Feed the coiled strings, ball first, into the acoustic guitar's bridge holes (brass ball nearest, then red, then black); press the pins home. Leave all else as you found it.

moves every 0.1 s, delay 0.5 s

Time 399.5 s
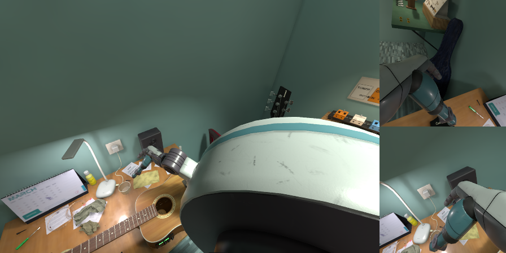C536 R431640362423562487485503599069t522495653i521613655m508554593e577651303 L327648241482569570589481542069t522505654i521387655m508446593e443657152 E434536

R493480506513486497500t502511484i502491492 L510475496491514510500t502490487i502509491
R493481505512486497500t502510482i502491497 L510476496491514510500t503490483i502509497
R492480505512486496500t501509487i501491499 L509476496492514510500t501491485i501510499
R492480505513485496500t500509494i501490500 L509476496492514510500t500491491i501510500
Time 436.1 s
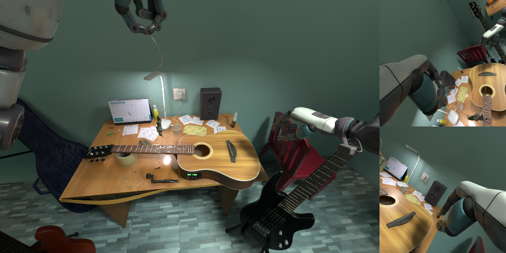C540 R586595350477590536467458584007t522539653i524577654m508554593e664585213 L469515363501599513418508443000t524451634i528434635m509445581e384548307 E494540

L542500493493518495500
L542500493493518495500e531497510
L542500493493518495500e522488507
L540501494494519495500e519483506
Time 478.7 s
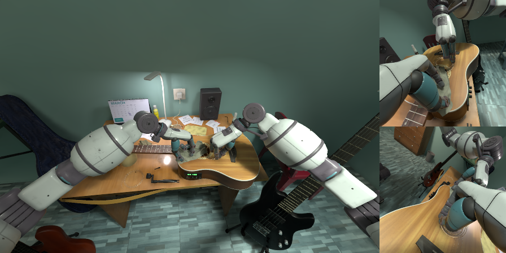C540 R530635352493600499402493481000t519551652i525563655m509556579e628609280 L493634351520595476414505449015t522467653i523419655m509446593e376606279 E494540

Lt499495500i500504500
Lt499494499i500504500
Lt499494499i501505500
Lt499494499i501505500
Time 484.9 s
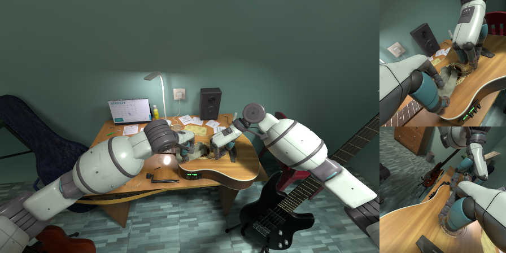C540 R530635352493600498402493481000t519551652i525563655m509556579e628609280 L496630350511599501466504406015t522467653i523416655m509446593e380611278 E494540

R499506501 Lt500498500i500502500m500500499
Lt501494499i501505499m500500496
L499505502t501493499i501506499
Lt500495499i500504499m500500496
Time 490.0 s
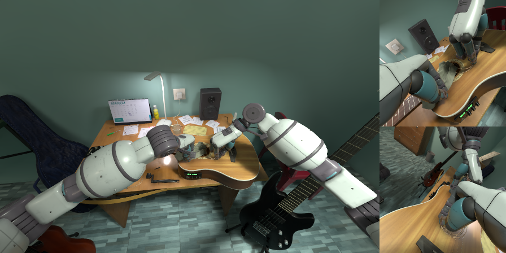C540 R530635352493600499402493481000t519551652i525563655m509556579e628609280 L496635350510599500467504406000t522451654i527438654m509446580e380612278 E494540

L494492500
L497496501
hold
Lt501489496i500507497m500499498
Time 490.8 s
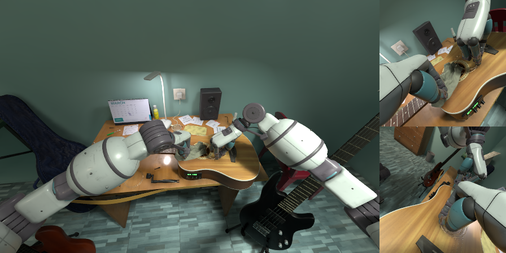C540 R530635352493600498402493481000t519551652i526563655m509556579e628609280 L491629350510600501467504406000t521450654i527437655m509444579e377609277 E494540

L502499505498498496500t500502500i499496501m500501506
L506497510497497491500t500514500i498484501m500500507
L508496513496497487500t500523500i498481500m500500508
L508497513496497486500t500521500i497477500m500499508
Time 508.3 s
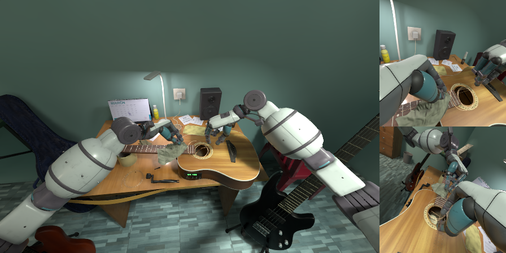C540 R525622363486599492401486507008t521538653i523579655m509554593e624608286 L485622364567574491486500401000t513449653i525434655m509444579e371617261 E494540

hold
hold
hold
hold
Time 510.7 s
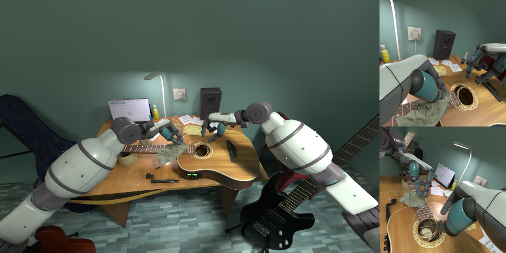C540 R517619368462592490431479570008t521538653i523579655m509554593e627613276 L485622364567574491486500401000t513449653i525434655m509444579e371617261 E494540

R492505502497511503500
R492510501499506501500
R492512500
R494510500500501500500
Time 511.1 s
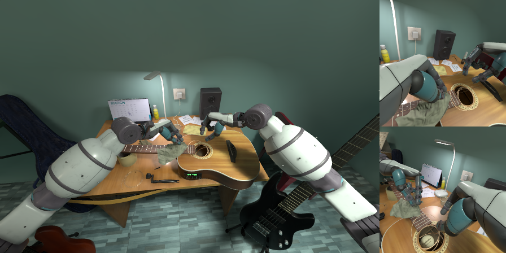C540 R514618370454589494452480585008t521538653i523579655m509554593e626617274 L485622364567574491486500401000t513449653i525434655m509444579e371617261 E494540

hold
hold
hold
hold
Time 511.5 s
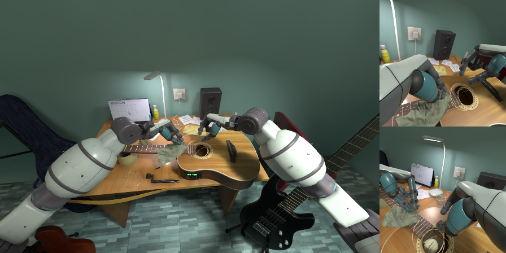C540 R511620371451587497464483592008t521538653i523579655m509554593e622621272 L485622364567574491486500401000t513449653i525434655m509444579e371617261 E494540

hold
hold
hold
hold
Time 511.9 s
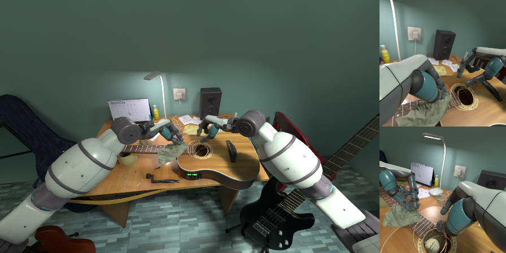C540 R510622371451587497465483592008t521538653i523579655m509554593e621623272 L485622364567574491486500401000t513449653i525434655m509444579e371617261 E494540

hold
hold
hold
hold
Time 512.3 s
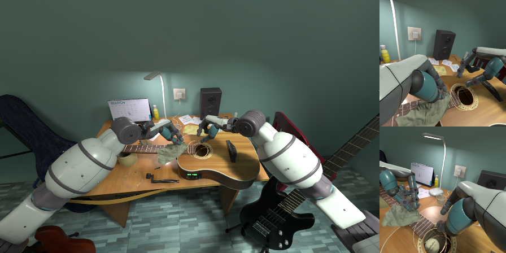C540 R510622371451587498465483592008t521538653i523579655m509554593e621623271 L485622364567574491486500401000t513448653i525434655m509444579e371617261 E494540

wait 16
R497506499
R493512499
R491516499
R493513500
R496507500
hold
R500500500
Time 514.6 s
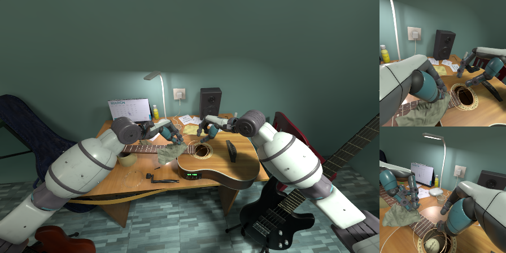C540 R510622371451587498465483592008t521538653i523579655m509554593e621623271 L485622364567574491486500401000t513448653i525434655m509444579e371617261 E494540

hold
hold
hold
hold
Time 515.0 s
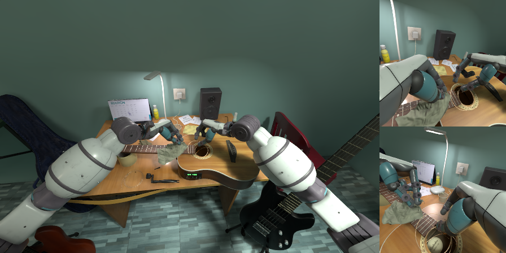C540 R507628371451587497465483592008t521538653i523579655m509554593e619626270 L485622364567574491486500401000t513448653i525434655m509444579e371617261 E494540

Rt500504500i500496500
Rt501505500i501494500
hold
Rt500505500i501494500
Rt500504500i501495500
Rt500504500i501494500
Rt500504500i501494500
Rt500504500i501494499
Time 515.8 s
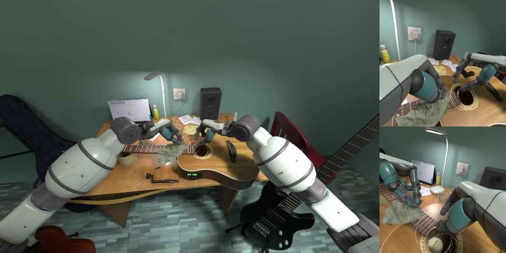C540 R507628371451587498465483592004t521541653i524576655m509554593e619626270 L485622364567574491486500401000t513448653i525434655m509444579e371617261 E494540

Rt500504500i501494499
Rt499505500i500495499
Rt500505500
Rt500507500 Lt511475491
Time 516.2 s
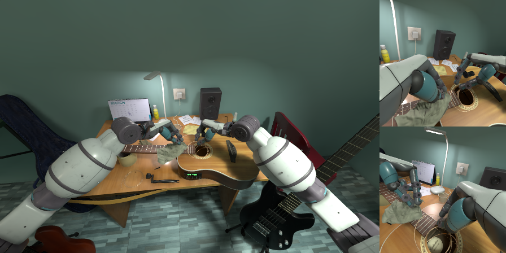C540 R507628371451587498465483592000t522546653i525569655m509554593e619626270 L485622364567574491486500401000t513448653i525434655m509444579e371617261 E494540

Rt501512496i501490497m500500499
Rt502521492i503481492m500499496
Rt503529488i505473488
Rt503528489m500500496
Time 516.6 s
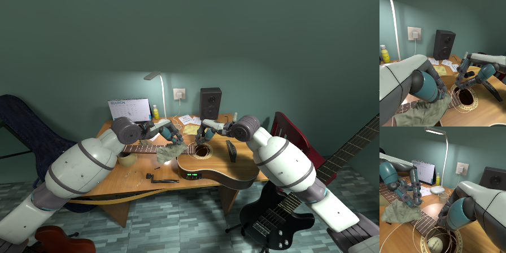C540 R507628371451587498465483592000t522549654i526565655m509554593e619626270 L485622364567574491486500401000t513448653i525434655m509444579e371617261 E494540

Ri496485492m500500496
Rt509519493i501484492m500500496
Rm500500496
Rm500500496
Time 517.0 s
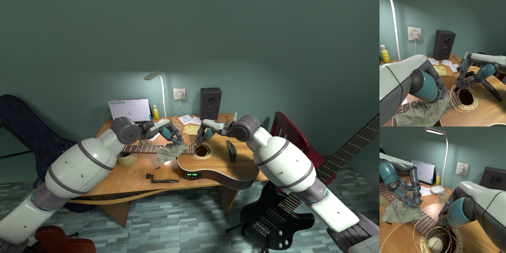C540 R507628371451587498465483592000t520550655i525564655m509554592e619626270 L485622364567574491486500401000t513448653i525435655m509444579e371617261 E494540

Rm500500496
Rm500500496
hold
Rm500500496
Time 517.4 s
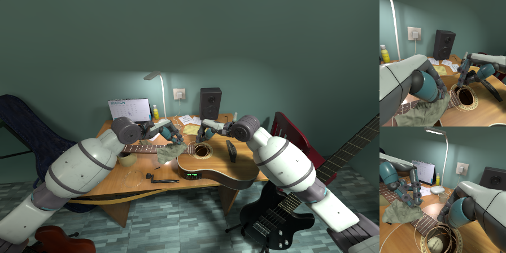C540 R507628371451587498465483592000t512558651i527555652m509555587e619626270 L485622364567574491486500401000t513448653i525435655m509444579e371617261 E494540

hold
Rm500500497
Rm500500497
R501498500
R502495500
R503492500m500499498
R504491500
R503493500
hold
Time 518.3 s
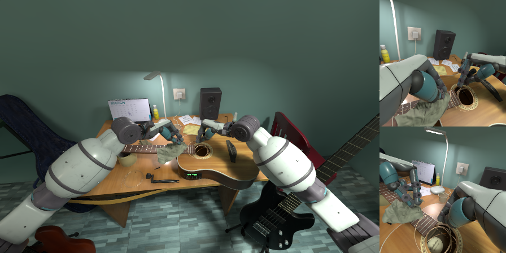C540 R507628371451587498465483592000t512558651i527555652m508557581e619626270 L485622364567574491486500401000t513448653i525435655m509444579e371617261 E494540

R500499500
hold
Rt509493502i499510503m500498504
Rm500498507
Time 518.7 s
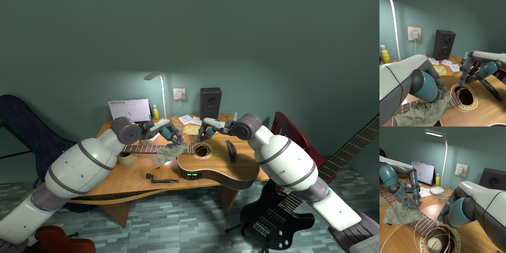C540 R508626371451587498465483592000t512558651i527555652m508557580e620625271 L485622364567574491486500401000t513448653i525435655m509444579e371617261 E494540

Rt508494502i500510503m500498509
Rt508498501i501506502m500499507
Rt507498501i501505502m500500502
Rt506495501i500507503m500500501
Rt505488502i499514504m500500502
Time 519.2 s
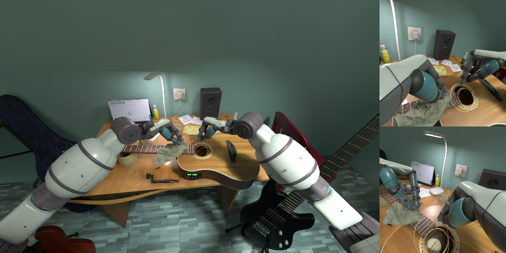C540 R508624371451587497465483592000t512557651i527557653m508555581e620624271 L485622364567574491486500401000t513448653i525435655m509444579e371617261 E494540

Rt504481502i499520503m500500504
Rt504482502i499520502
Rt502489501
Rt503496501i499505500
Ri498501500
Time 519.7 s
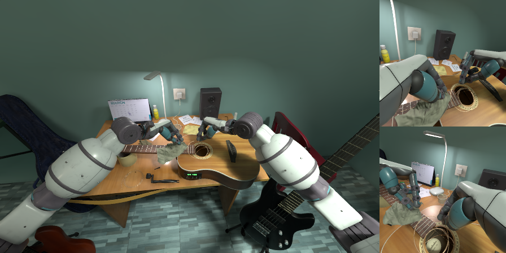C540 R508624371451587497465483592000t513556650i528558653m508554589e620624271 L485622364567574491486500401000t513448653i525435655m509444579e371617261 E494540

hold
hold
Rt501501500i499500499
Ri499499499
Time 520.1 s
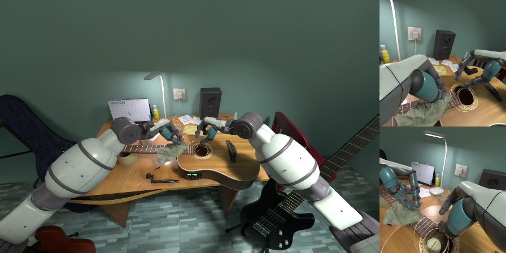C540 R508624371451587498465483592008t517538652i527578656m508554593e620624271 L485622364567574491486500401000t513448653i525435655m509444579e371617261 E494540

hold
Rt501501500i499500500
Ri499500500
R499503502
R498507504
R497510505
R496511505
R496510503
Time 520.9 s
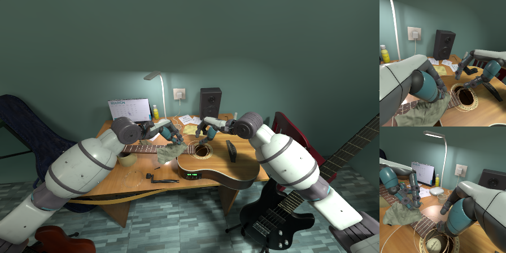C540 R508624371451587498465483592009t520537653i524579655m508554593e620624271 L485622364567574491486500401000t513448653i525435655m509444579e371617261 E494540

R495510501
R496506500
hold
R500501500
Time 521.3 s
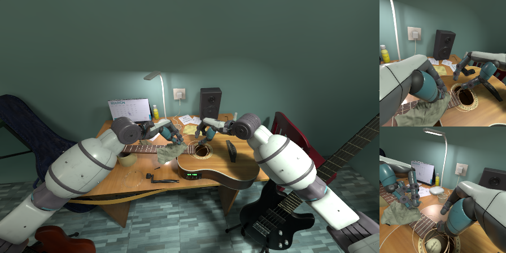C540 R508627372451587497465483592008t521538653i523579655m508554593e619625271 L485622364567574491486500401000t513448653i525435655m509444579e371617261 E494540

hold
hold
hold
Rt500501500i500498500
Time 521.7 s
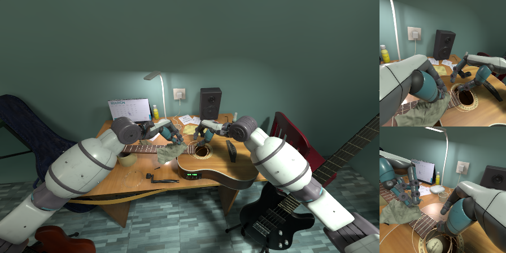C540 R506630373451587497465483592008t521538653i523579655m508554593e617626271 L485622364567574491486500401000t513448653i525435655m509444579e371617261 E494540

Rt501504500i501495500
hold
Ri500495500
Rt500503500i500495500
Rt500503500
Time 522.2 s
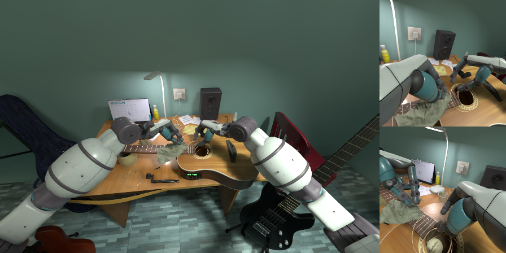C540 R506630373451587498465483592008t521538653i523579655m508554593e617627271 L485622364567574491486500401000t513448653i525435655m509444579e371617261 E494540

Rt500503500i501495500
Rt500503500i501495500
Rt500503500i501495500
Rt500503500i501495499
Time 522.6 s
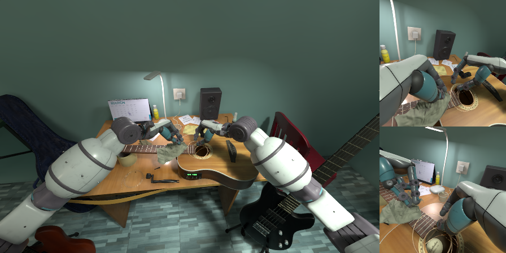C540 R506630373451587498465483592002t522542653i524573655m508554593e617627271 L485622364567574491486500401000t513448653i525435655m509444579e371617261 E494540

Rt499503500i500495499
Rt499504500i500496499
hold
Rt500505500
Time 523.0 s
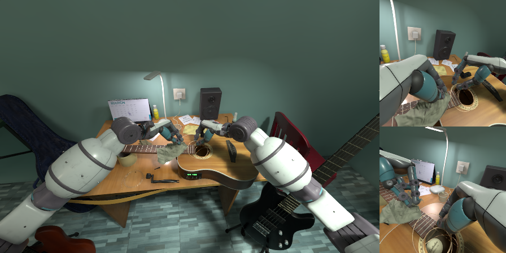C540 R506630373451587498465483592000t522545653i525568655m508554593e617627271 L485622364567574491486500401000t513448653i525435655m509444579e371617261 E494540

Rt500505500
Rt500506500
Rt501504499i500499500
Rt501509497i501493498m500500498
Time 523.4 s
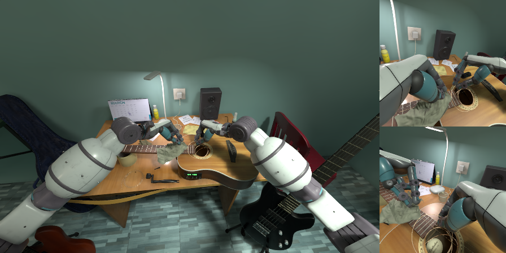C540 R506630373451587498465483592000t521547653i525564655m508554593e617627271 L485622364567574491486500401000t513448653i525435655m509444579e371617261 E494540

Rt502514495i502486496m500499496
Rt502516494i503483494
Rm500500496
Rm500500496
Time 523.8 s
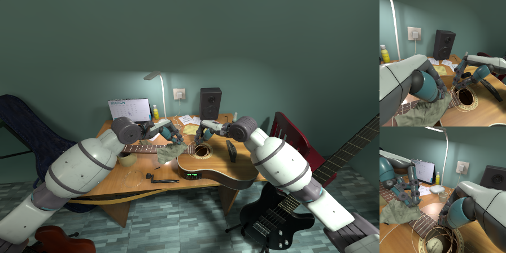C540 R506630373451587498465483592000t521550654i525565655m508554593e617627271 L485622364567574491486500401000t513448653i525435655m509444579e371617261 E494540

Rm500500496
Rt502517494m500500496
Rm500500496
Rm500500496
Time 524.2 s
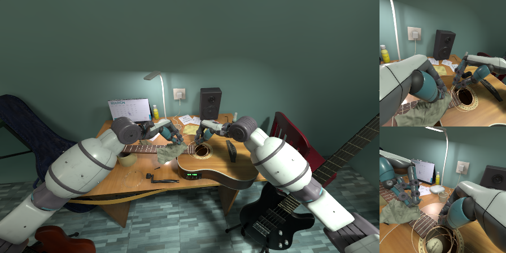C540 R506630373451587498465483592000t521551654i525565655m508554589e617627271 L485622364567574491486500401000t513448653i525435655m509444579e371617261 E494540

Rm500500496
Rm500501497
R500498500
R501495500m500502499
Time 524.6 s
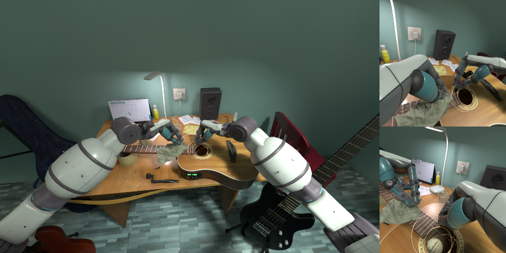C540 R506630373451587498465483592000t520550654i525564655m508554584e617627271 L485622364567574491486500401000t513448653i525435655m509444579e371617261 E494540

R502492500
R503491500
R502492500
hold
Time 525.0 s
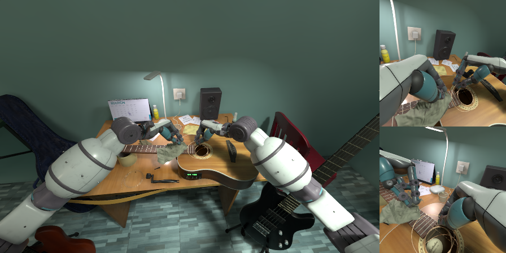C540 R506630373451587498465483592000t520550654i525564655m508554579e617627271 L485622364567574491486500401000t513448653i525435655m509444579e371617261 E494540

hold
hold
hold
hold
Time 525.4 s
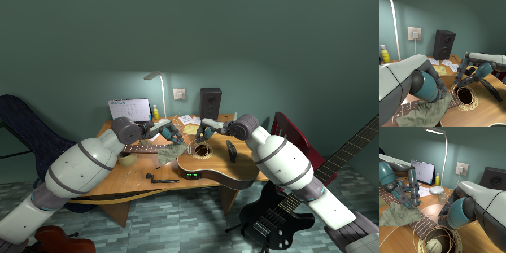C540 R507627373451587498465483592000t520550654i525564655m508556579e618626272 L485622364567574491486500401000t513448653i525435655m509444579e371617261 E494540

hold
hold
hold
hold
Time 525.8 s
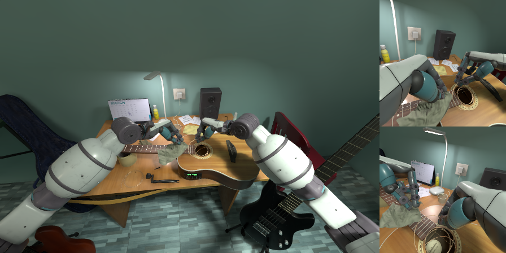C540 R507627373451587498465483592000t520550654i525564655m508556579e618625272 L485622364567574491486500401000t513448653i525435655m509444579e371617261 E494540

hold
R502498500 L495499499
R504497500 L491498498
R505496500 L488497498
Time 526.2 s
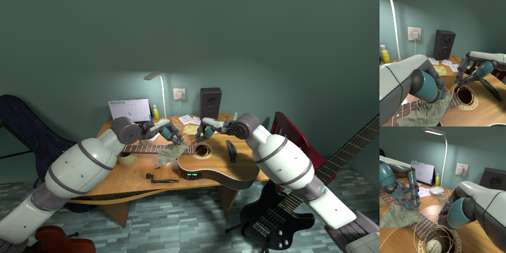C540 R507627373451587498465483592000t520550654i525564655m508556579e618625272 L485622364567574491486500401000t513448653i525435655m509444579e371617261 E494540

R505496500 L488497498
R505496500 L488497498e490492495
R505496500 L489497497
R504497500 L488497498
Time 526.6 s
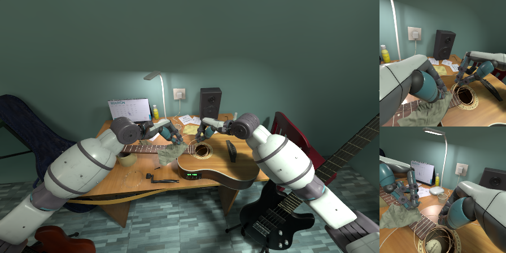C540 R507626373451587498465483592000t520550654i525564655m508556579e618625272 L483622364567574491486500401000t513448653i525435655m509444579e371617260 E494540

R504497500 L488497497
R505496500 L487497498
R505496500 L488497498
R505496500 L488497498
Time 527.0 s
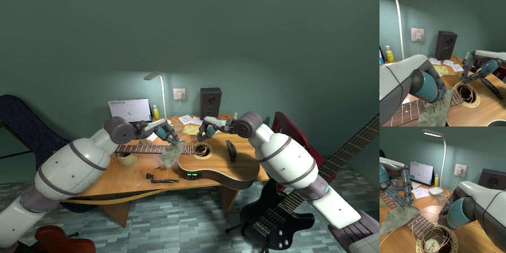C540 R509625373451587498465483592000t520550654i525564655m508556579e619624272 L479621363567574491486500401000t513448653i525435655m509444579e367615258 E494540

R505497500 L489497497
R504498500 L492498498
hold
hold
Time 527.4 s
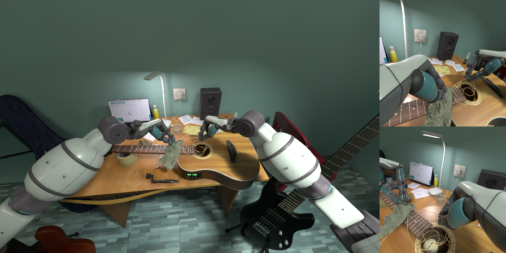C540 R511623373451587498465483592000t520550654i525564655m508556579e621623272 L474620362567574491486500401000t513448653i525435655m509444579e364613256 E494540

hold
hold
hold
hold
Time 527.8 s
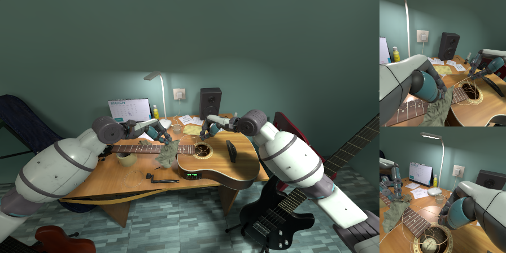C540 R512623373451587498465483592000t520551654i525564655m508556579e622622271 L471619361567574491486500401000t513448653i525435655m509444579e361611254 E494540

hold
hold
hold
hold
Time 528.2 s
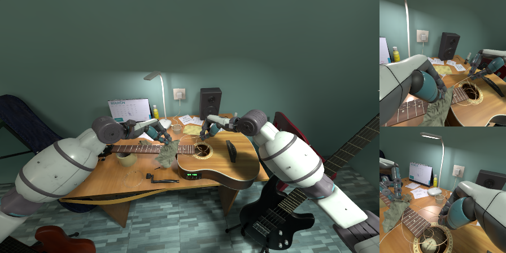C540 R512623373451587498465483592000t520551654i525564655m508556579e622622271 L471619361567574491486500401000t513448653i525435655m509444579e361611254 E494540

hold
hold
hold
hold
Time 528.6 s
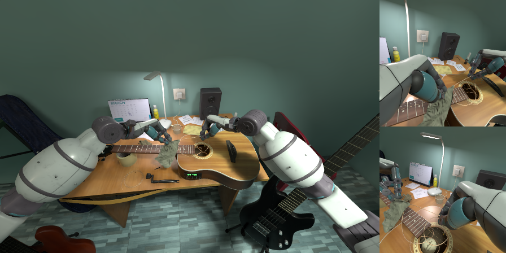C540 R512623373451587498465483592000t520551654i525564655m508556579e622622271 L471619361567574491486500401000t513448653i525435655m509444579e361611254 E494540

hold
hold
hold
hold
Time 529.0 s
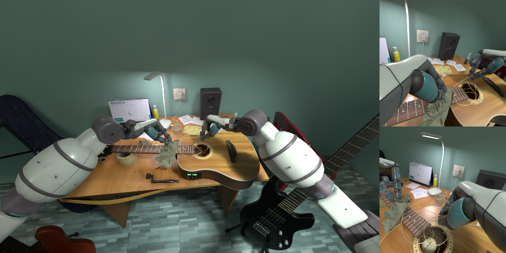C540 R512623373451587498465483592000t520551654i525564655m508556579e622622271 L471619361567574491486500401000t513448653i525435655m509444579e361611254 E494540

hold
hold
hold
hold
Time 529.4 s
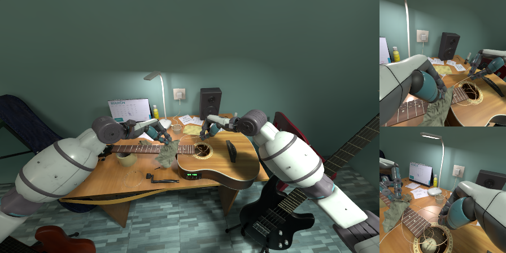C540 R512623373451587498465483592000t520551654i525564655m508556579e622622271 L471619361567574491486500401000t513448653i525435655m509444579e361611254 E494540

hold
hold
hold
hold
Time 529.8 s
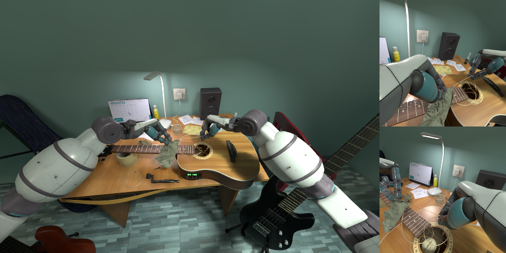C540 R512623373451587498465483592000t520551654i525564655m508556579e622622271 L471619361567574491486500401000t513448653i525435655m509444579e361611254 E494540

hold
hold
R493499498
R485499497
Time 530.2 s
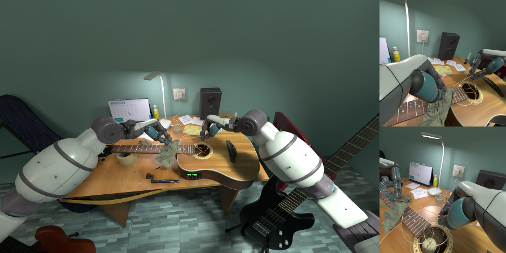C540 R512623373451587498465483592000t520551654i525564655m508556579e622622271 L471619361567574491486500401000t513448653i525435655m509444579e361611254 E494540

R480499495
R481499495
R488499496
hold
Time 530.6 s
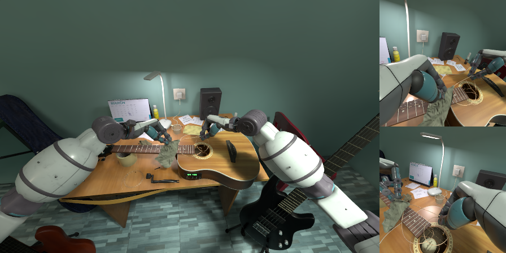C540 R512623373451587498465483592000t520551654i525564655m508556579e622622271 L471619361567574491486500401000t513448653i525435655m509444579e361611254 E494540

hold
hold
hold
hold
